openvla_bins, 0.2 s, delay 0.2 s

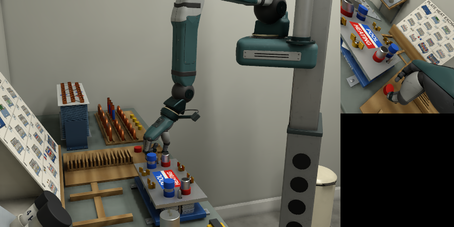R -45 148 1221, 0 96 28, -85 15 -51, 20, tips 15 23 124, 15 71 125, 6 44 74. Base. Camera 526, 0 -96 -28

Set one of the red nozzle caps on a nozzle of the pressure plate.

128 137 130 128 128 128 39 128 133 128 129 124 128 128 128 128 128 128 128
